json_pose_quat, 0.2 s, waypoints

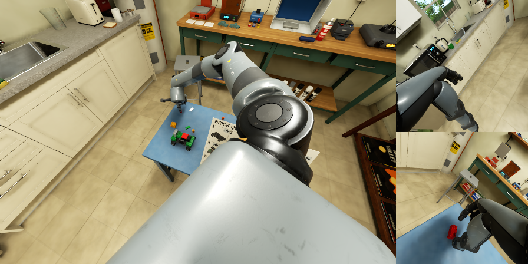R 618 -426 47, 0 0 -100, 65 -76 0, 26, tips 17 17 124, 26 76 125, 6 44 75, -13 40 67. L 433 471 413, 1 0 -100, -100 0 -1, 96, tips 17 13 122, 29 -106 123, 6 -107 125, -18 -107 121. Base. Head -46 58. Camera 98 -50 719, 37 -39 -85, -72 -69 0
{"right": {"position": [0.618, -0.426, 0.047], "rotation": [0.002, 0.937, 0.349, 0.001], "gripper": 0.026, "thumb": [0.017, 0.017, 0.124], "index": [0.026, 0.076, 0.125], "middle": [0.006, 0.044, 0.075], "ring": [-0.013, 0.040, 0.067]}, "left": {"position": [0.433, 0.471, 0.413], "rotation": [0.003, -0.706, 0.708, -0.003], "gripper": 0.096, "thumb": [0.017, 0.013, 0.122], "index": [0.029, -0.106, 0.123], "middle": [0.006, -0.107, 0.125], "ring": [-0.018, -0.107, 0.121]}, "base": [0.000, 0.000, 0.000], "head": [-0.810, 1.007]}

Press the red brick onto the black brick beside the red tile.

{"right": {"rotation": [0.002, 0.937, 0.349, 0.002], "middle": [0.006, 0.044, 0.076], "ring": [-0.013, 0.039, 0.067]}}
